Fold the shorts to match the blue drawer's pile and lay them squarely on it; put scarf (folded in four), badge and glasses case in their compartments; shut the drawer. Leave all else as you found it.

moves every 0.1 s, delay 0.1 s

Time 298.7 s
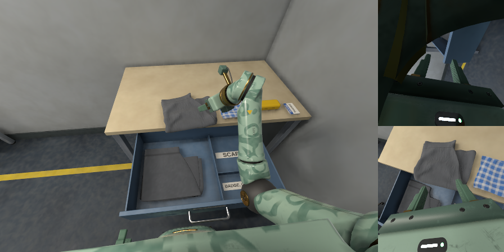C552 R517602357462577551580500560070e547605274 L451643252490537592503593463050e410580165 E494552

hold
R503501501501500498500
R507504503503500493500
R513508505505499487500
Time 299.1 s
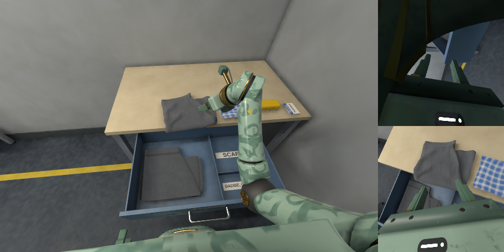C552 R518602358463577552580497560070e548606273 L451643252490537592503593463050e410580165 E494552

R519510507507499481500
R526511510509498475500
R532510511511497468500
R537507512513495461500
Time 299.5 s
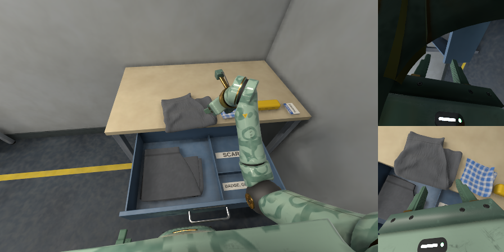C552 R527607361487578561573466560070e554607272 L451643252490537592503593463050e410580165 E494552

R538501511515493455500
R537495510515490449500e531503493
R532486508516487442500e534502493
R522474506518485438500
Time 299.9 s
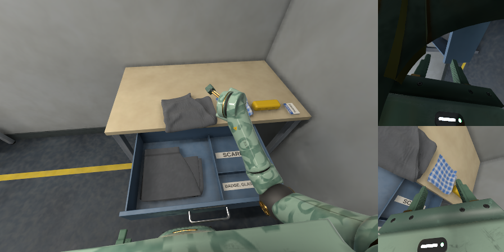C552 R543607366527557578523418552070e566608270 L451643252490537592503593463050e410580165 E494552

R508460504520484434500
R490444501523484431500e525498493
R470434494525485430500e518499493
R452433485527486430500e515499495
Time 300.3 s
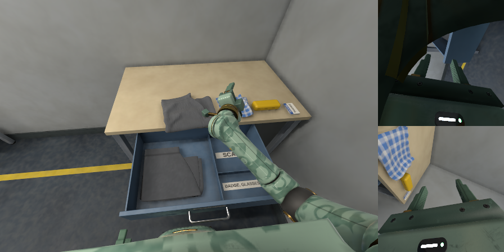C552 R543588367533494594431431520070e577608267 L451643252490537592503593463050e410580165 E494552

R437442474528489428500e514498497
R426459464530492426500e513497497
R419481457532495425500e513496498
R419507453533497425500e514496498
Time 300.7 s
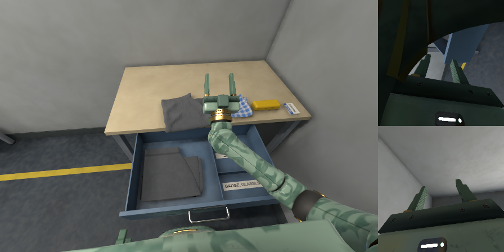C552 R516567355482445581404527497070e582607265 L451643252490537592503593463050e410580165 E494552

R424533452535499424500e515496499
R436555455537501424500e516495499
R452571463538502426500e515494500
R472580473539502429500
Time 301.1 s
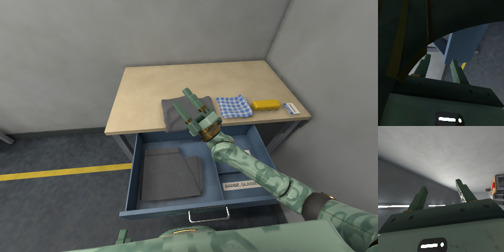C552 R486583335425463555480592534070e587606263 L451643252490537592503593463050e410580165 E494552

R492585483540503430500
R510580495539503434500e513494499
R525571504538504437500e513494501
R537557512536504441500
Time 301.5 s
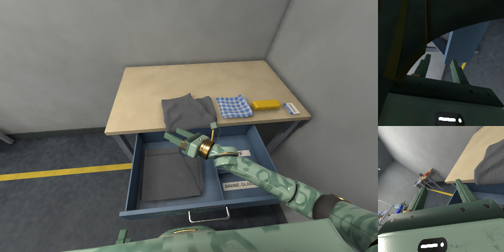C552 R484618329417516553555536576070e593604263 L451643252490537592503593463050e410580165 E494552

R545543517536505444500
R547527518533505449500e509496498
R547514518531506454500e508495499
R544502517528506458500e507496499
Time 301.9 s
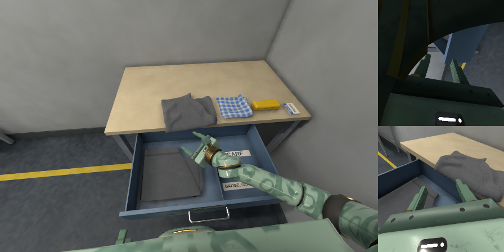C552 R503635336445539574553448567070e597602262 L451643252490537592503593463050e410580165 E494552

R540494514526506463500e506497498
R534489511523506469500e505498498
R528486508520506474500e504499498
R523485506516505478500e503499498
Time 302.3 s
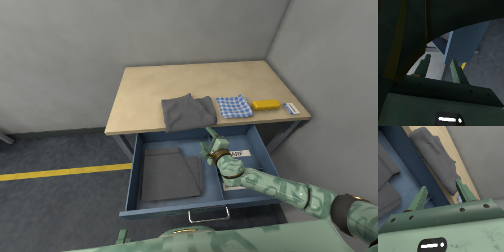C552 R519632342471529591519408535070e600601261 L451643252490537592503593463050e410580165 E494552

R517487503513504483500e502499499
R511490501509503489500
R506494501505502494500
hold
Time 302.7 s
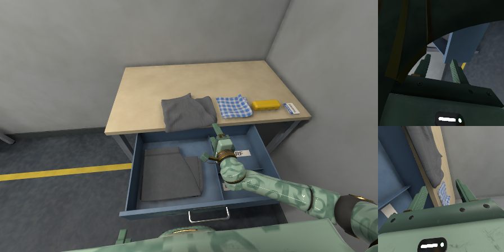C552 R526627343481518596499402518070e601600261 L451643252490537592503593463050e410580165 E494552

R501499500501501499500
hold
hold
hold
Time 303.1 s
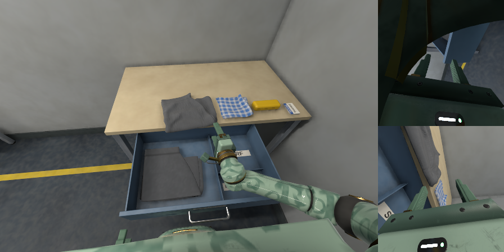C552 R527627344482517597498401517070e601600261 L451643252490537592503593463050e410580165 E494552

hold
R499500500
R499501500
hold
R500500500
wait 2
R500500501 L502493506502500500503
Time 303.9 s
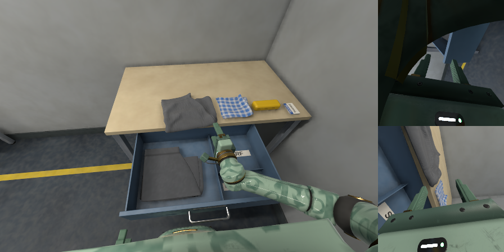C552 R526627344482517597498401517070e600601261 L451643252490537592503593463050e410580165 E494552

R500502502501500501500 L504486513505500500508
R499504503 L507479520508500500500
R499505503502499500500 L508475525510500500504
R500505504 L509477529509501501500
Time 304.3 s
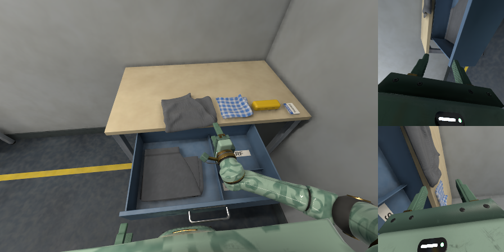C552 R526628345482516597499401516070e599601261 L453636258490529595503596471062e412583166 E494552

R500505504502500500500 L510483531507502500503
R499505504 L511489533504502499500
R499505504501500501500 L512494535502502500503
R499504504502499500500 L512497536502503500500
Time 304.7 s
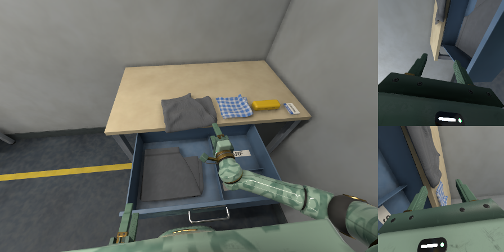C552 R526631346481513597499401513070e598602262 L457630272492521597503598479068e416591172 E494552

R499505504502499500503 L512498536502503500503
R499505504502500500500 L512497536501503499500
R499505503 L512498535501503499504
R499505503501500500500 L512499536501503499500
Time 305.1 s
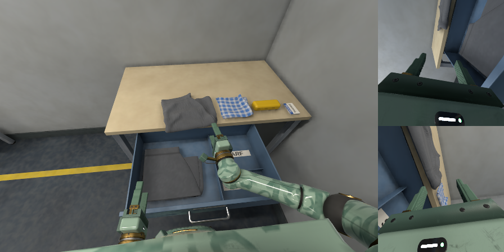C552 R525633348481510598499401510073e596602262 L463629287496518598502598482075e421600181 E494552

R499505504502499501500 L513500535501503500500
R500505504 L513501534502502500500
R500505503502500500500 L513504534502501500500
R499505503502500500500 L514506534502501500500
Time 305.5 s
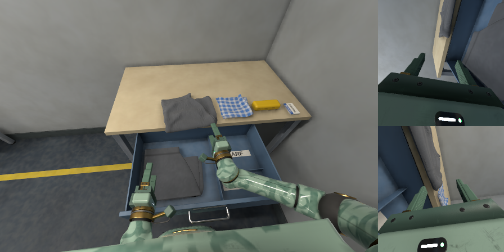C552 R525635350480508598500400508073e594603263 L468629303499516599502599484075e428608192 E494552

R499505504 L514507533503501500500
R499505504501500500500 L515507533503500500500
R499505504502500500500 L514507533502500500500
R499504504 L514507533502500500500
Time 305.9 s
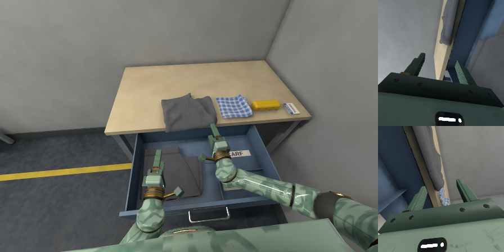C552 R525638351480506598500400506073e592604264 L474632318499511599501599489075e435614206 E494552

R499504504502500500500 L514507533502500500500
R499505503502500500500 L513509533503500500500
R500505503502499500500 L511511534503500500500
R500505504 L508512534504501501500
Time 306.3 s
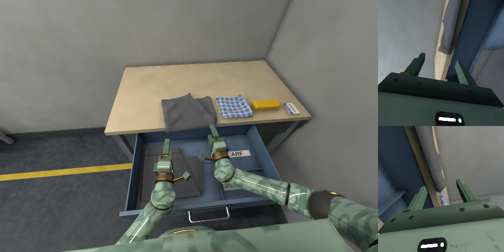C552 R524640353480503598500400503073e590605265 L480636332499507600501600493075e441616222 E494552

R499505504502500501503 L506513532504501501500
R499504503 L503512526503500500500
R499503502501500500500 L502509519502500500500
L501505510501500500500
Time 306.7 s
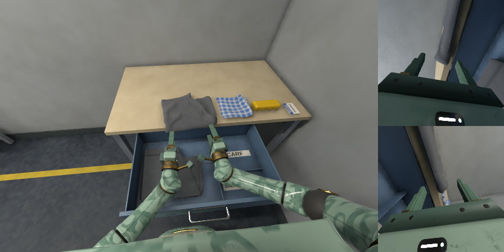C552 R524642355479500598501400500076e587605266 L482641345499501600500600499075e443615236 E494552

hold
hold
L500500499
hold
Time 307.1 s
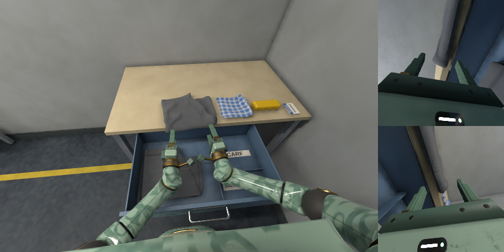C552 R524642355479500598500400500076e587605266 L482642347499500600500600500075e443615237 E494552

hold
L500501500
hold
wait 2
R500499502500500500496 L501500503500500500497
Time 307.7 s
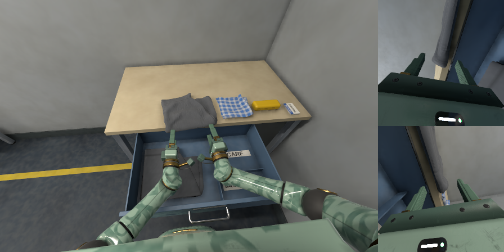C552 R524642355479500598500400500076e587605266 L482642347499500600500600500075e443615237 E494552

R499499505500500500490 L501501506
R498499508 L500501510501500500492
R498499509 L499502512
R498498509 L500501513
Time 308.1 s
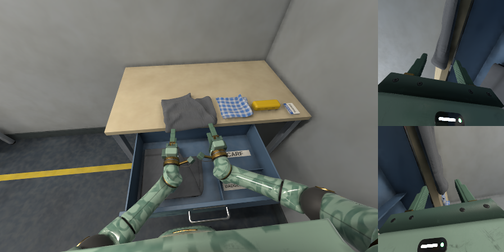C552 R523642358479500598500400500066e586605268 L482643351499499600500600501066e444614242 E494552

R499499510 L500500514
R499500510 L499500514
R499499510 L499500514
R499499510 L499500514
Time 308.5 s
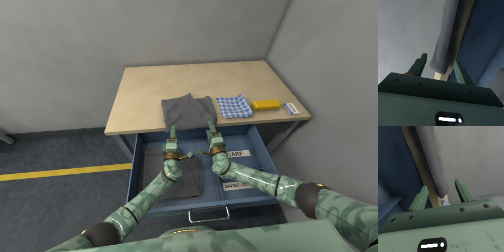C552 R523641362479500598500400500066e584604270 L482643357499499600500600501066e446612248 E494552

R499499510 L498499513
R499500508 L498500510
R499500506 L499500508
L500500504
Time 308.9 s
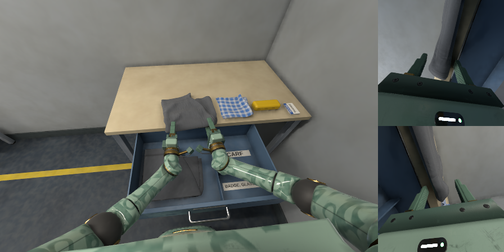C552 R522642366479500598500400500066e582604272 L481643361499499600500600501066e447610253 E494552

hold
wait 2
R500499500 L500499500
R500498500500500499494 L500497500499500500494
R500495500 L499494500
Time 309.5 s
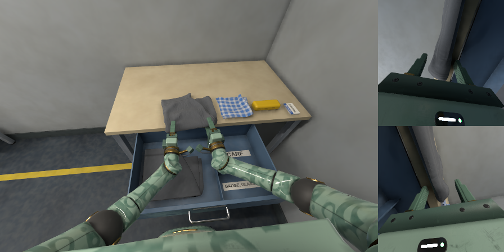C552 R522641366479500598500400500064e582604273 L481643362499500600500600500066e447610253 E494552

R500493500501500500493 L499492500499500500492
R500492500 L500491500
R500492500500500500493 L500491500500500500493
R500493500e505497503 L500492500
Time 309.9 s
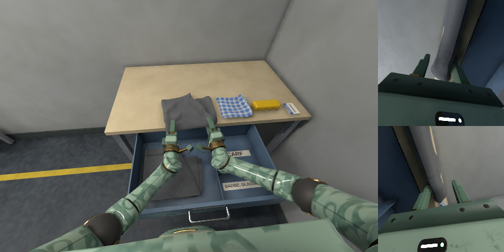C552 R522639366479500598500400500046e583603272 L481640362499501600500600499046e446611251 E494552

R500495501 L500494500
R500497502 L500496500
R500499503 L499498500
R499499505 L499499501
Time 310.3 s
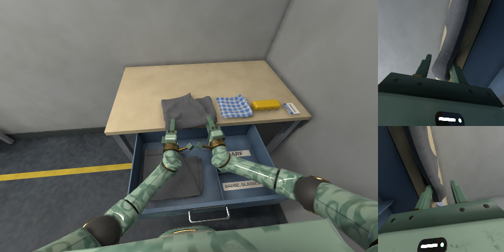C552 R522637367479500598500400500046e584603274 L481638362499501600500600499046e446611250 E494552

R499499506
R499499507 L500499501
R499499506500500500496 L500499501500500500496
R499500505 L500499502
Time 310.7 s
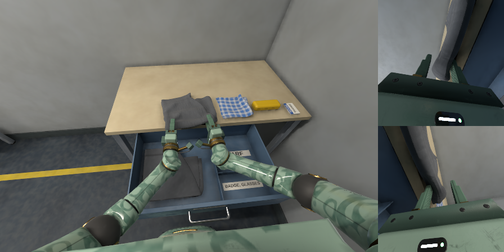C552 R522637370479500598500400500045e582602275 L481638363499501600500600499045e446611250 E494552

R500500504
hold
hold
R500499499500500500494 L500500499500500500494
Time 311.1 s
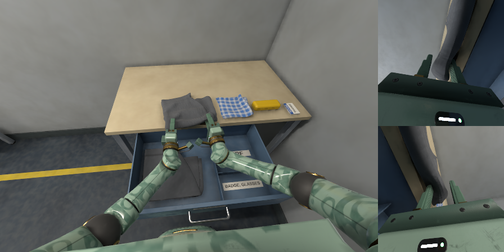C552 R522637371479500598500400500042e581602276 L481638363499501600500600499042e446611251 E494552

hold
hold
hold
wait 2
R500501498 L500500500501500500500
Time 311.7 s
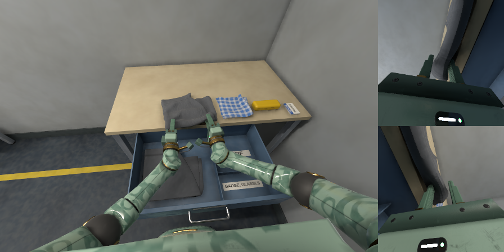C552 R522637371479500598500400500036e582602276 L481638363499501600500600499036e446611251 E494552

R501502496500501500500
R501502495 L500500499
R501501494500500500497 L500501499500500500497
R500502494 L500501499
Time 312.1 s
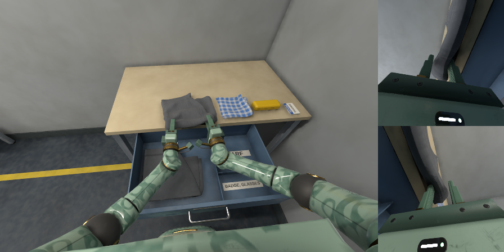C552 R522638369480500598500400500036e582603275 L481638363499500600500600500033e446611251 E494552

R500501495 L500500499501500500495
R500500497500500500495 L500501499
R500500498500500500489 L500501500500500500492
R500501499
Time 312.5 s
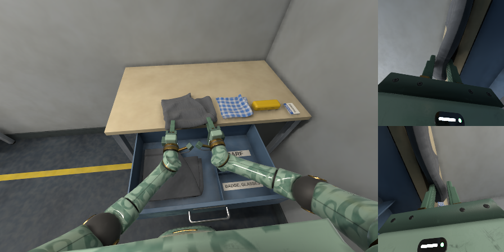C552 R522638368480500598500400500022e583603274 L481639363500500600500600500021e446611252 E494552

R500501499500500500492 L500500500500500500494
R500501500
L500501499
hold
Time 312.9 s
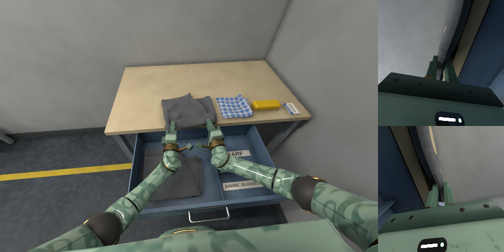C552 R522639368480500598500400500014e582603274 L481639363500500600500600500017e446610252 E494552

hold
L500499500
R500500499500500500493 L500499500500500500491
R500500499500500500493 L500499500500500500491
L500499500500500500493
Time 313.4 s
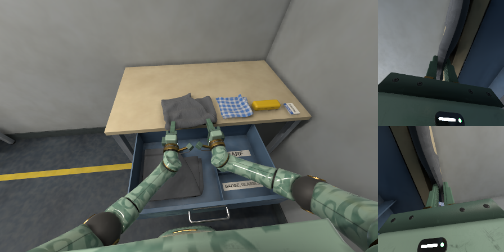C552 R522639368480500598500400500007e582603274 L481639363500500600500600500015e446610252 E494552

L500500500500500500493
L500500499500500499493
hold
L500499499500500500500
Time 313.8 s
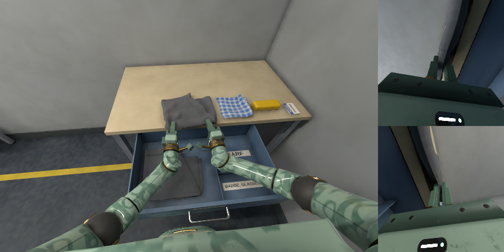C552 R522639368480500598500400500007e582603274 L481639363500500600500600500015e446610252 E494552

hold
hold
L499500500
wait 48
L500498499
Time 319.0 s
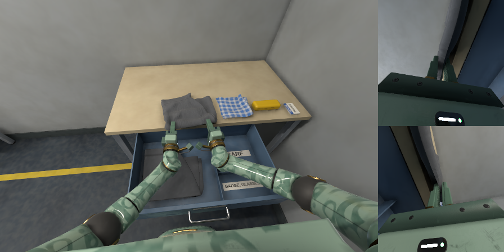C552 R522639368480500598500400500007e582603274 L481639363500500600500600500015e446610252 E494552

hold
L500499500
hold
hold
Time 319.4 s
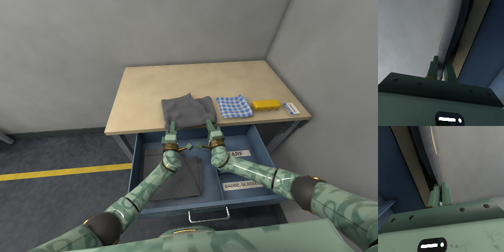C552 R522639368480500598500400500007e582603274 L481639363500500600500600500015e446610252 E494552

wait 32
R500496500498500500500 L500497499497500500500
R500492500495500500500 L500494499494500500500
R500488500492500500500 L500490499492499499500
R500485500490500500500 L500487500491499499500
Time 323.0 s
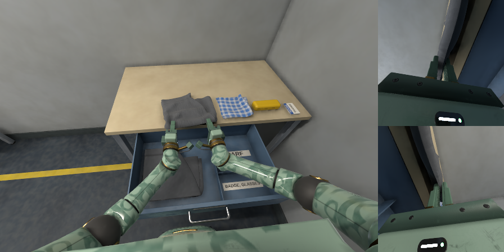C552 R522637368480505598499400505007e585602273 L481637363499506600500600494015e447612248 E494552

R500484502490500499500 L500486502490500499500
R500484503490500499500 L499485503490500499500e507500495
R499484504489500499500 L499484504490500499500e498499503
R499485503489500499500 L499485504489500499500e494498508
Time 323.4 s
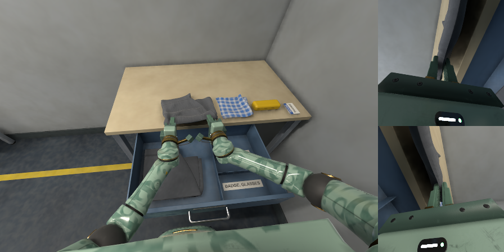C552 R522631369480521596498402521007e590598276 L481631364499520598503598480015e450612246 E494552

R499485504489500499500 L500486504489500499500
R500485504489500499500 L500485504489500499500
R500486504489500499500 L500486504489500499500
R500485505490500499500 L500485505489500499500
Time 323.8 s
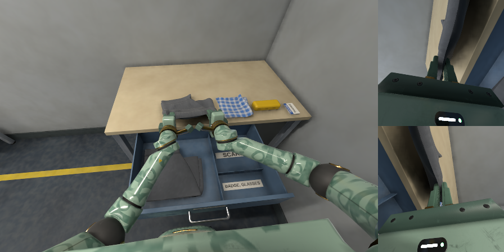C552 R522625371480536591496407536007e593593281 L480626366500536593504593464015e449611251 E494552

R500485506491500499500 L500486506490500499500
R499485506491500500500e502485516 L500486506491500499500
R499485506492500500500 L499486507492500498500
R499484506492500499500 L499485507492500499500
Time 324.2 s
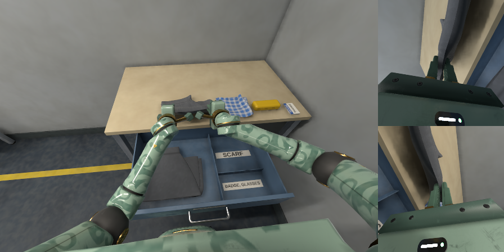C552 R522618373481548585495413549007e593587288 L481620369501549587505587451015e451608257 E494552

R499485506492500499500 L499485507492500499500
R499485506492500499500 L500486506492499499500
R500487505493500500500 L500488505493500499500
R500490504495500500500 L500490503495500499500e501491512
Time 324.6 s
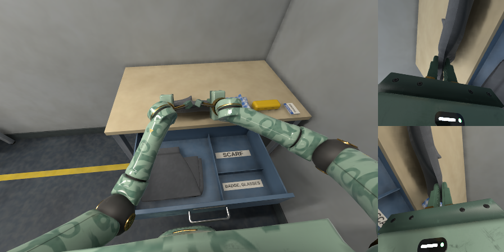C552 R521612376481558579494419558007e592582293 L480614372501559581506581441014e455603263 E494552

R500495502497500500500 L500494501
L499498500499500500500
hold
hold
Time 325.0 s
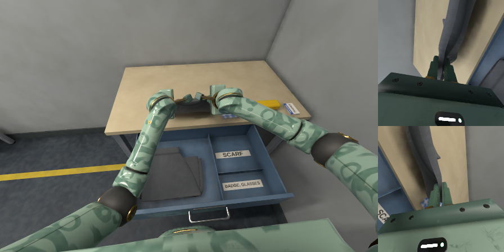C552 R521611377481561577494421561007e591581294 L480613373502562578507578438014e455602266 E494552

hold
hold
R500499499
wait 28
L500498500
R500495501498500500500 L500495501499500500500
R500491502496500499500 L500491502497500500500e499494510
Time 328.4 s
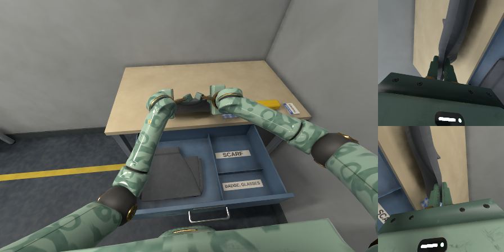C552 R521610377481562576494422562007e591581294 L480612373502563578507578437014e455602266 E494552

R499486503494500499500 L499486503494499499500e497489517
R498482504493500499500 L499483505492500499500e498485521
R499481505492500499500 L499482505492500499500e498483522
R499482504491500499500 L500482504492500499500e498482521
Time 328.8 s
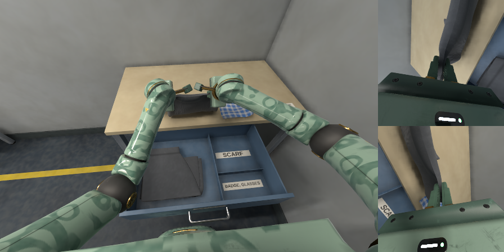C552 R521604379483570569493429570006e589575299 L480606375502570571508571430013e454596274 E494552

R498481503492500499500 L499481503492500499494e497482520
R497481502492500499500 L498481502492500499494e497482519
R497480501493500499500 L496481501493500499494e496483517
R496480501493500500500 L495481500493500499500e499484514
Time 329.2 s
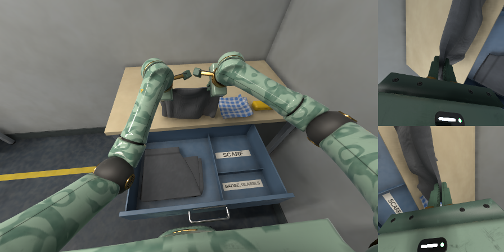C552 R520596380484578561491438578006e585569304 L479598376503578563508562422011e453588282 E494552

R495481500494500500500 L494481498494500499500e499484513
R494481499494500499500 L494481498494500499500e497484512
R493483497494500499500 L492484496494500499500e498487510
R491485494494500499500 L491488494494500499500e496492507
